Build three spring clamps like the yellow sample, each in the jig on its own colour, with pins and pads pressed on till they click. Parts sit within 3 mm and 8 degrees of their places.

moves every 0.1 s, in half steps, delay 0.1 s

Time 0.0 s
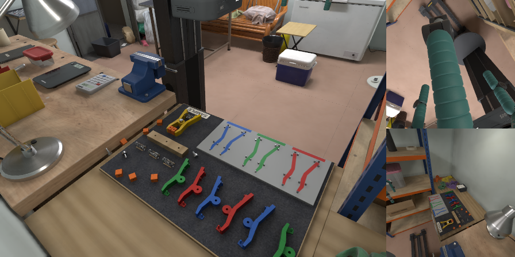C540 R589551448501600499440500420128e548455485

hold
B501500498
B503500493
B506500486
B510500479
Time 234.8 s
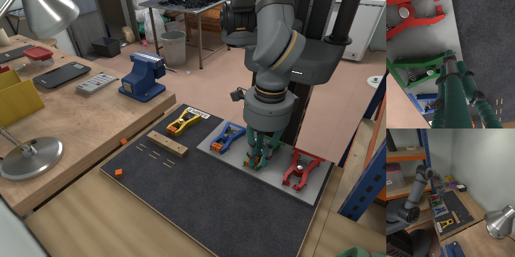C540 R537618351499600499485499401021e537507397

R500508500
R500508500
R500510500
R500510500
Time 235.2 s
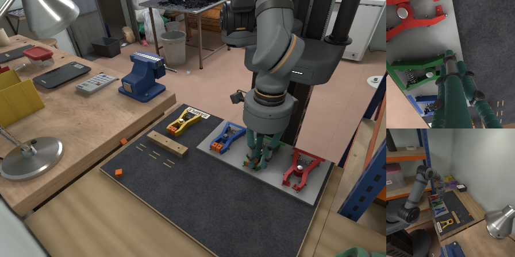C540 R537620351499600499485499401021e537508397

R500508500
R500504500
hold
hold
R500506500
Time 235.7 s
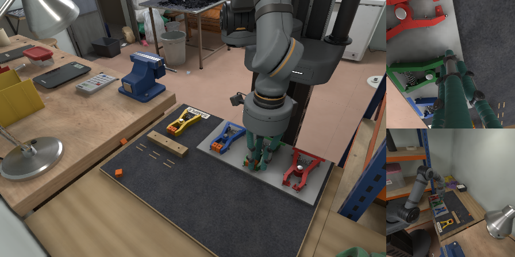C540 R537621351500600499485499401021e537509396

R500510500
R500514500
R500520500500500500500
R500522500
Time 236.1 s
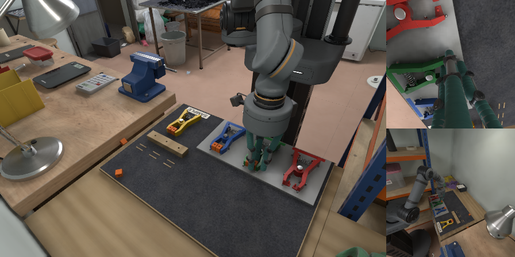C540 R537622351499600499485499401021e537509396

R500528500
hold
hold
R500514500
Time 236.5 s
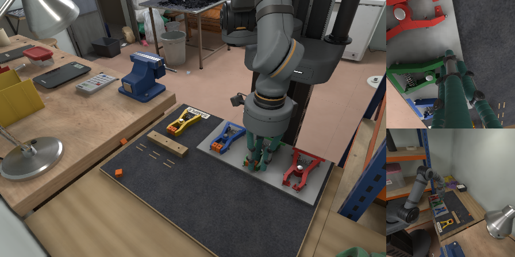C540 R537622351499600499485499401021e537509395

R500502500501500499510
R500500500500500500508
hold
R500498503
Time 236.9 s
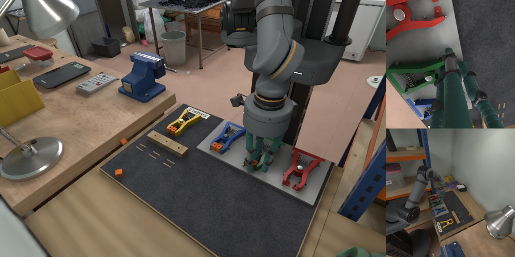C540 R537622351499600499485499401029e537509396

hold
hold
hold
hold
R500488500
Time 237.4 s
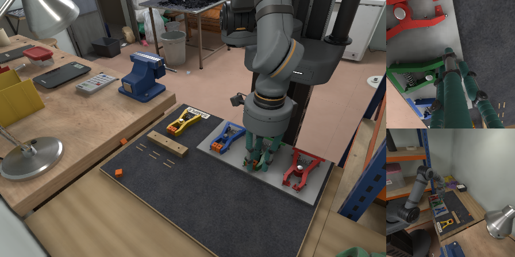C540 R537622351499600499485499401029e537509396

R500474500
R500464500
R496462499500504500500
R479470500500522500500
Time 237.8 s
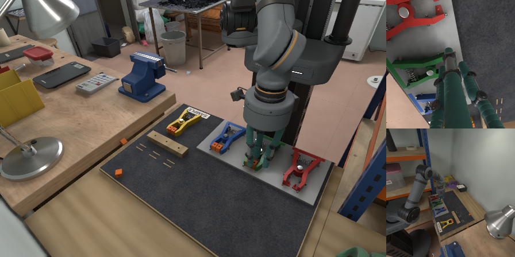C540 R537617351499600499485499401029e537506398

R456480501501544499503
R426486501501556499500
R402490501500560500500
R388494502500560500500
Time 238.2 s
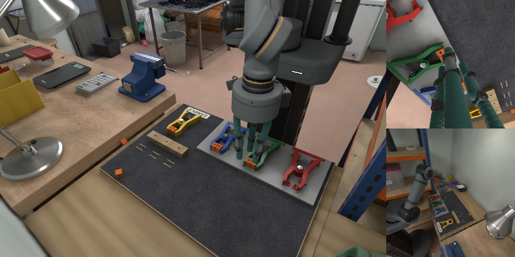C540 R528611351499600499458499409032e532505400

R384496504500558500500
R381498504499556501500
R380500503499554501500
R381502504499552501500
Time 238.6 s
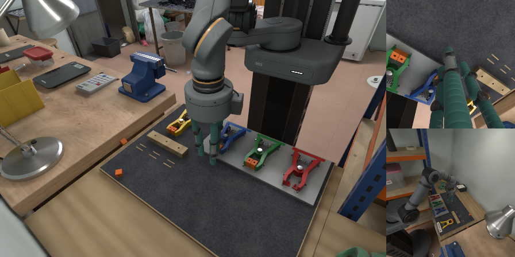C540 R503610352500600499423499436032e519507401

R380502503500552503500e439536496
R381502501500552503500
R380504503499554501500
R383508502499554501500
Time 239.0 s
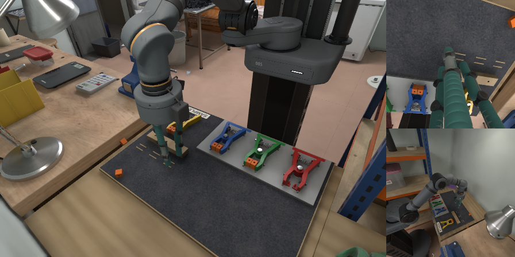C540 R476610353499600500404499472032e505515400

R383508502499554501500
R392510500499552501500
R405514498500548503500
R429516498500538503500
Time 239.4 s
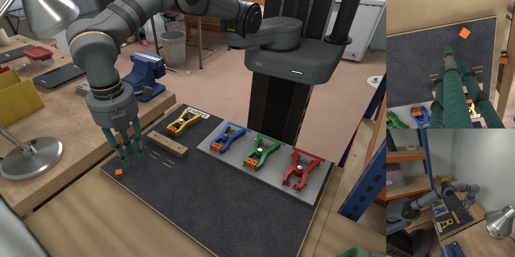C540 R449612354500600500401500517032e489532394

R452516497500526503500
R474510499500514503500
hold
hold
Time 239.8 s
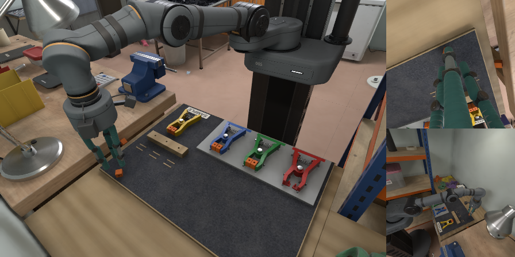C540 R440615354500600500406500534032e486542391

hold
hold
hold
R500510506
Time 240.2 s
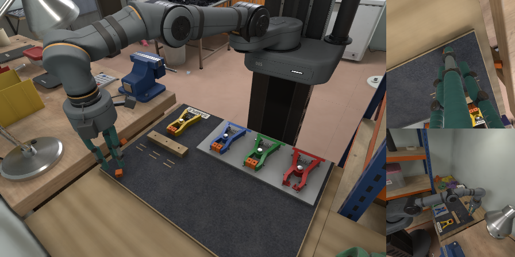C540 R440615354499600500406499534032e486542391

R502522513500498500500
R502530513
R502532504
R501532499
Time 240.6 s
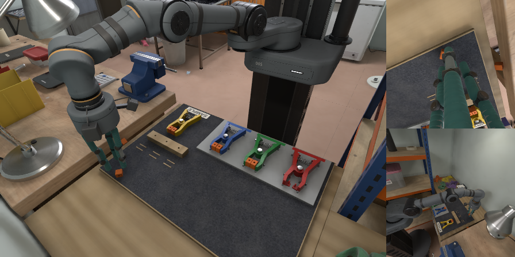C540 R440619356499600500406499533032e486540394

R500526497
R500516500
R500506500
R500502500
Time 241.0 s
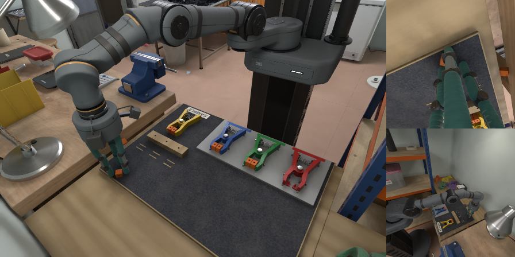C540 R441625356499600500406499533032e485542394

hold
R500500500500500500477
hold
R500500500
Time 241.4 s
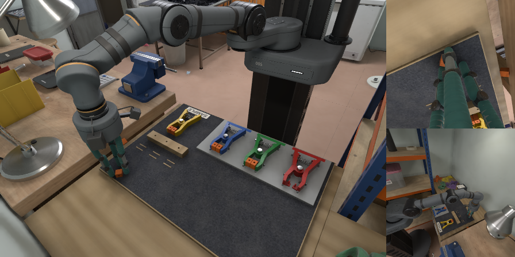C540 R440625356499600500406499533028e485542394

hold
hold
hold
hold
